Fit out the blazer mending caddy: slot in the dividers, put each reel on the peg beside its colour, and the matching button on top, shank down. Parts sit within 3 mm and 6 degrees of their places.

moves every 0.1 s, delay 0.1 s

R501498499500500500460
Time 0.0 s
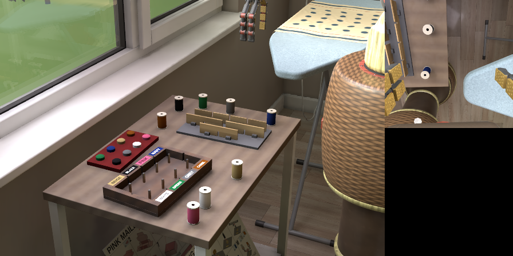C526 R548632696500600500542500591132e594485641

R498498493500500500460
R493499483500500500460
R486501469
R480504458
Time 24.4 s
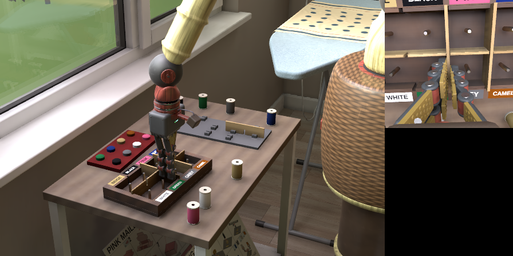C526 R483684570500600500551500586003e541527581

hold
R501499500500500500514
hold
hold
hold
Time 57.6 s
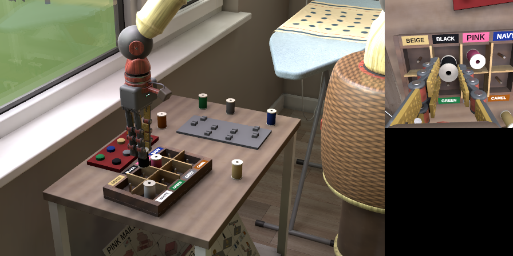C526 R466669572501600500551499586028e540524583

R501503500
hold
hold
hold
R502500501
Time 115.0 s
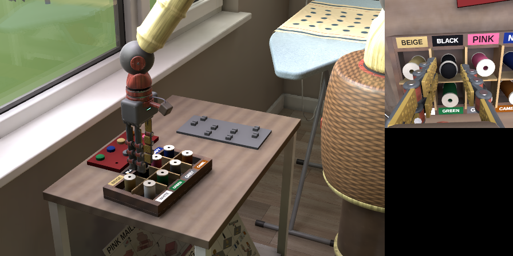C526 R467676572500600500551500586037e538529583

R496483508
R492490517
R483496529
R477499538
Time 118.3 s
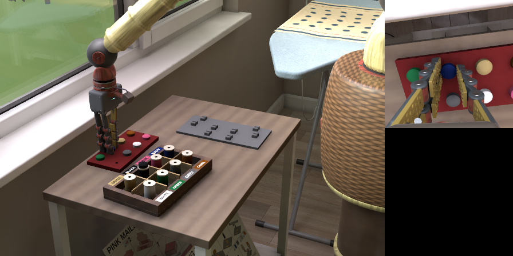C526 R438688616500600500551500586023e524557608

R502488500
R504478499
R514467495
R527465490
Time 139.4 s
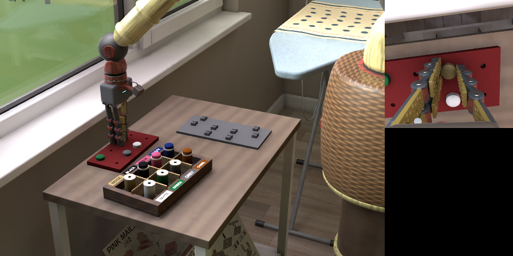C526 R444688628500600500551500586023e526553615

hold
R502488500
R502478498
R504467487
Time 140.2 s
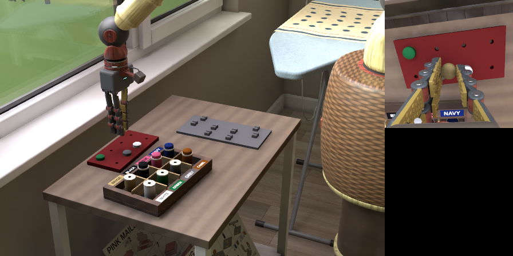C526 R448673612500600500551500586023e530537605

R512494449
R512496449
R512497449
R512497449
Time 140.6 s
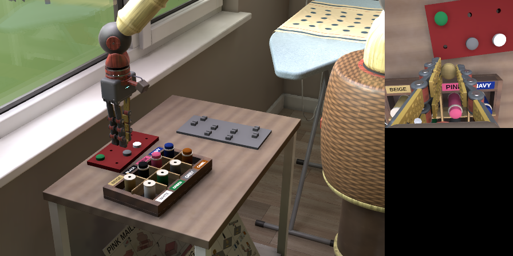C526 R452671590500600501551499586023e532533593

R513498449
R511497450
R510498453
R509499462
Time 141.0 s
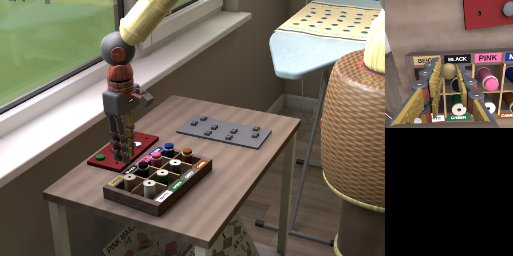C526 R457671568500600501551499586023e535532581

R507499472
R505499484
R503500493
R502500498
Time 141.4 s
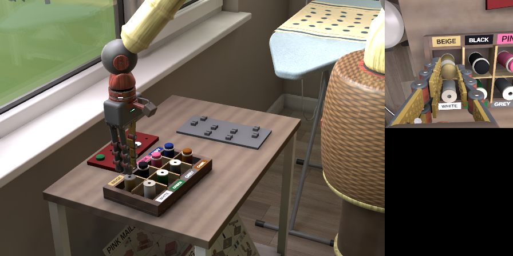C526 R459672559501600500551500586023e535532576

hold
R501498500500500501500
hold
hold
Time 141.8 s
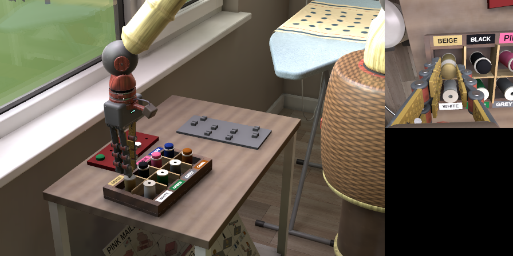C526 R459672559500600500551500586023e535532576

R502499500
R503501500
R503505500
R502507500
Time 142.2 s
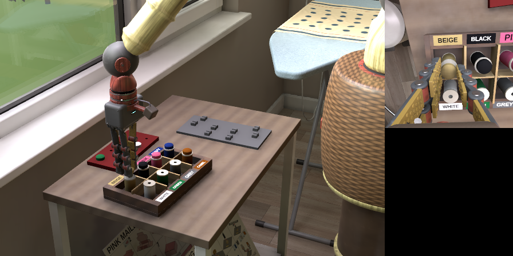C526 R459674559500600500551500586023e535533576

R501506500
R501503500
R502501501
hold
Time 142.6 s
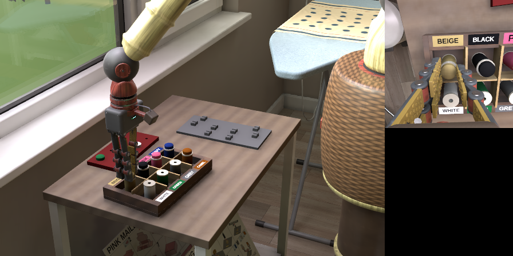C526 R459676559500600500551500586023e535535576

hold
hold
R501498500500500500514
hold
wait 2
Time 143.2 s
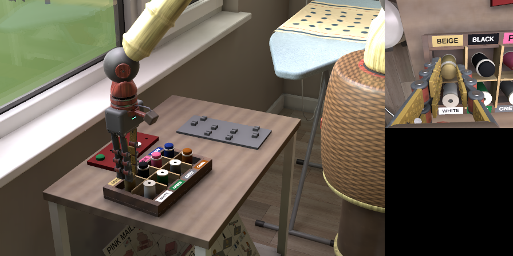C526 R459676559500600500551500586024e534535576

hold
hold
hold
hold
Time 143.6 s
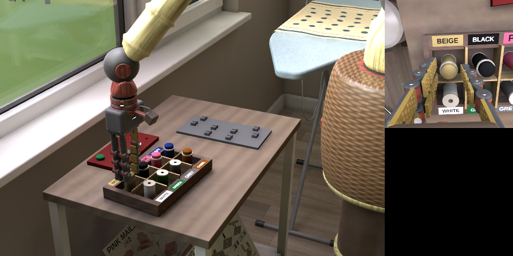C526 R459676559500600500551500586037e534535576

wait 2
R501490501
R500482502
R496481509
R492488518
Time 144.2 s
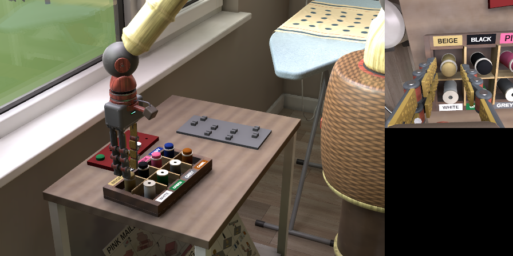C526 R458671560500600500551500586037e536532577

R484494530
R477498540
R475498545
R475499546
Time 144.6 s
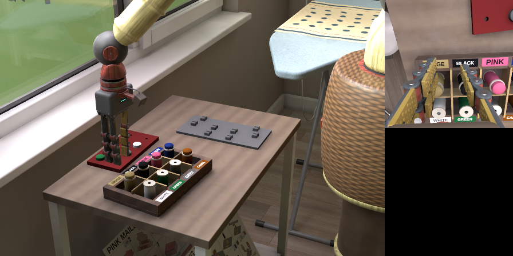C526 R449671576501600500551500586037e531536586

R475499545
R476503545
R476509543
R479516539
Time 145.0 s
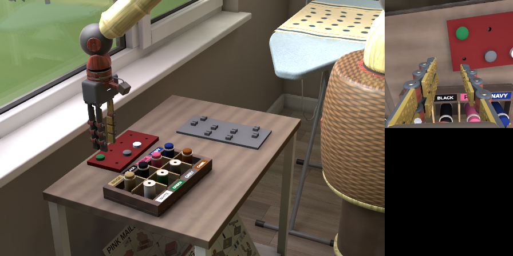C526 R437673595500600500551500586037e526546596

R486520527
R493519515
R498514506
R500508501
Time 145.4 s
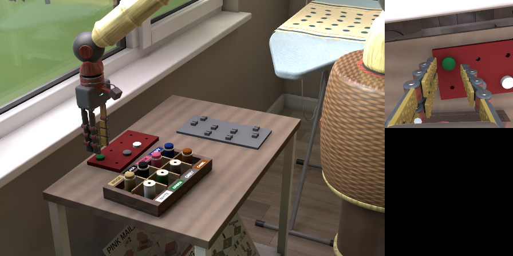C526 R432681603501600500551500586037e523557601

hold
R502500500
hold
hold
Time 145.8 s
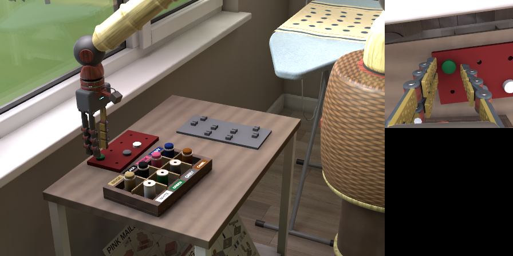C526 R432683603500600500551500586037e523558601

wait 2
R502497500
hold
R502497500
hold
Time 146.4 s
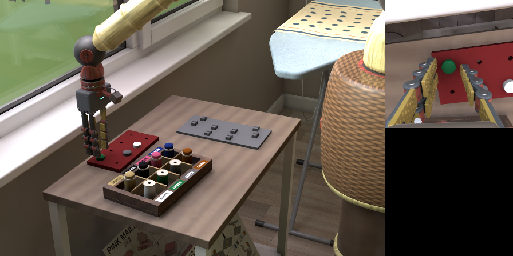C526 R433683603500600500551500586037e523557601

R502498500
hold
R502500500
R502505500
R502508500
R502509500
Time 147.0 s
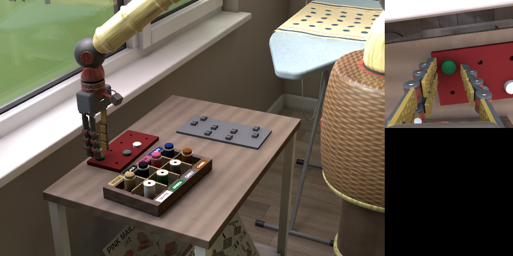C526 R433685603500600500551500586037e522559601

R501506500500500500479
R501504500
R502502500
hold
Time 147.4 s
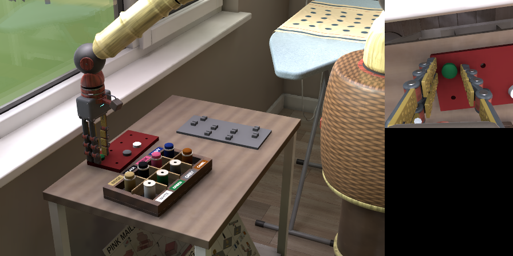C526 R433688603500600500551500586037e522562601

hold
hold
hold
hold
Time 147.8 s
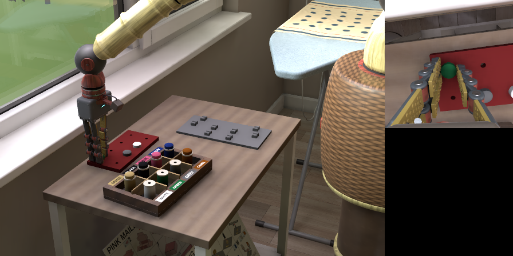C526 R433688603500600500551500586024e522562601

hold
R502487500
R504475499
R511463492
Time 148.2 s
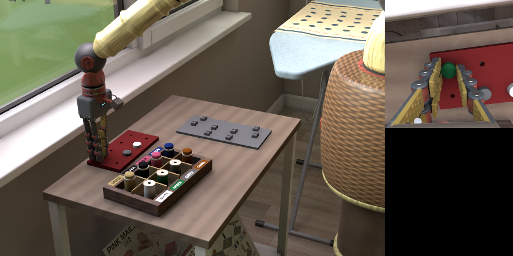C526 R433684603500600500551500586023e523557600

R523460483
R532465474
R539475469
R543485466
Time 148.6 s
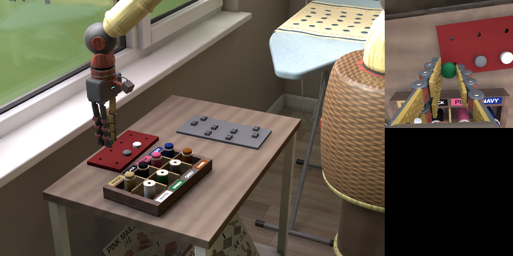C526 R446670592499600500551500586023e530537595

R543490465
R543494465
R544496465
R544498465
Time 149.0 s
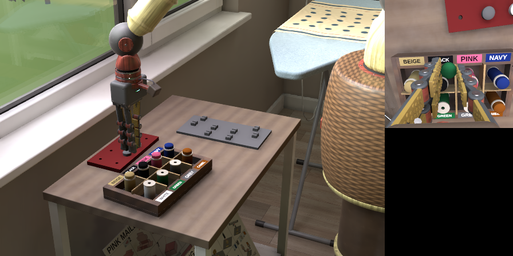C526 R464668577500600500551500586023e539524586

R542499467
R534501473
R525504481
R515507490
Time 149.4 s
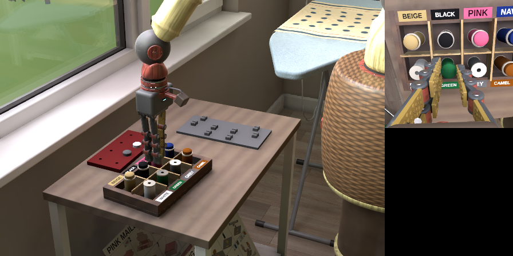C526 R479669565500600501551500586023e545519579

R506507496
hold
hold
hold
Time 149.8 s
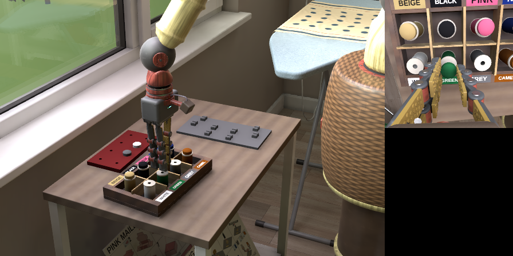C526 R480672564500600500551500586023e544520578

hold
R501501501
R500504501
R500506501
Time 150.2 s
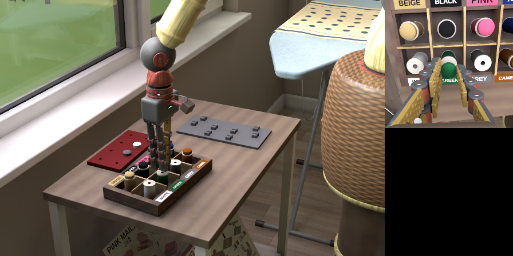C526 R480673564500600500551500586023e544521578

R501507500
R502507500
R502504500500500501500
hold
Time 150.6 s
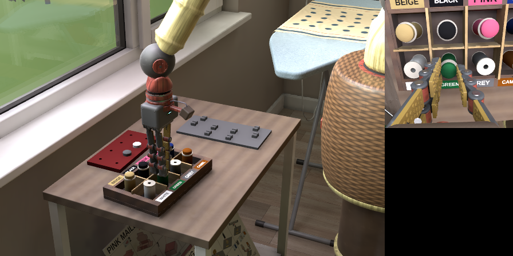C526 R480676564500600500551500586023e543524578

R502499501
hold
hold
hold
hold
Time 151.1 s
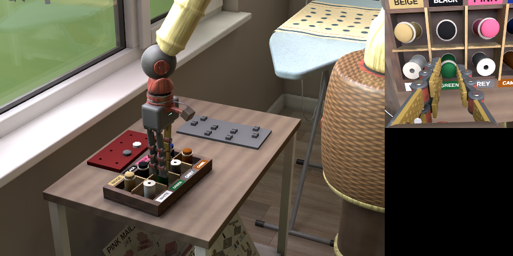C526 R480676564500600500551500586023e543524578

R501498500500500500514
hold
hold
hold
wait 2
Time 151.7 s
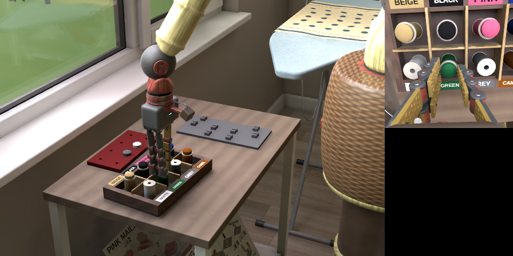C526 R480676564500600500551500586033e543524578

hold
hold
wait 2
R501489501
R500482502
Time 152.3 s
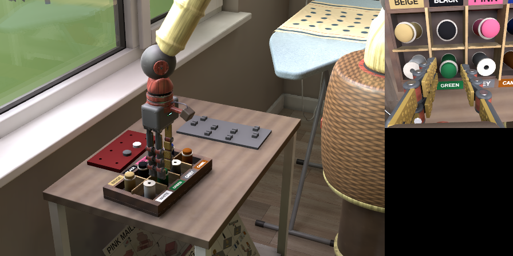C526 R480675564500600500551500586037e543523578

R496483509
R491491519
R482496531
R475498540
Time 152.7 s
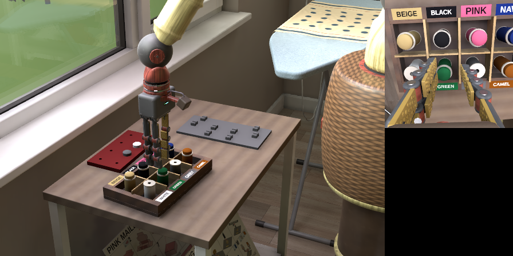C526 R475671571500600500551500586037e542521583

R473499545
R473498546
R474499546
R474501546
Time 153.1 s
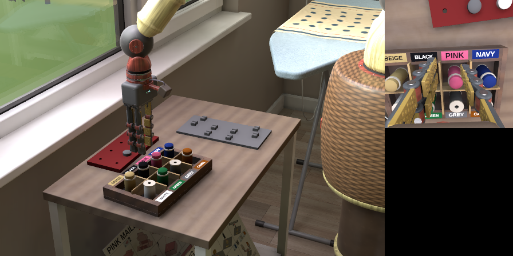C526 R461671594500600500551500586037e537527594

R475508544
R476514540
R484519529
R491519516
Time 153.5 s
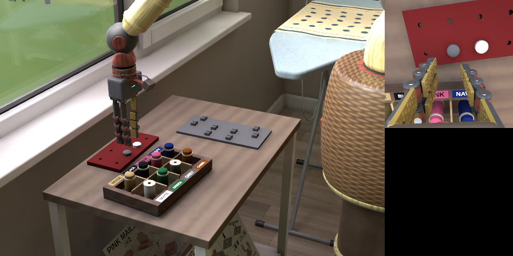C526 R452677608501600500551500586037e531538603

R497515506
R500508502
R502503500
R502500500
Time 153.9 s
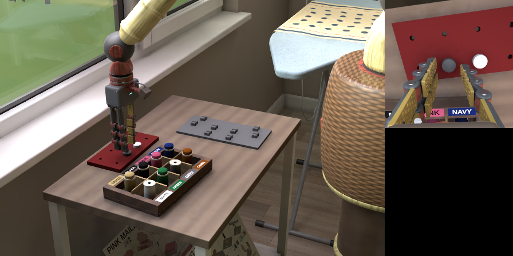C526 R451683610500600500551500586037e529542604

hold
hold
R501503501
R501508501
R501509500
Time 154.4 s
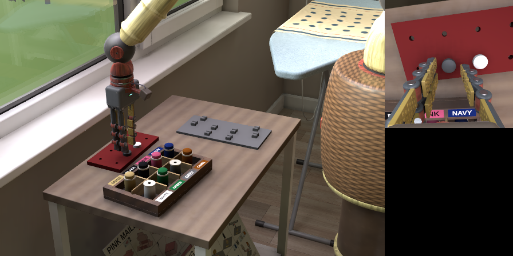C526 R451684610500600500551500586037e529544604

R501507500500500500479
R501505500
R501504500
hold
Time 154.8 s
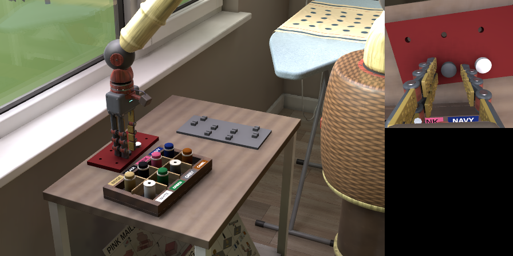C526 R451688610500600500551500586037e528547604

R502499501
hold
hold
hold
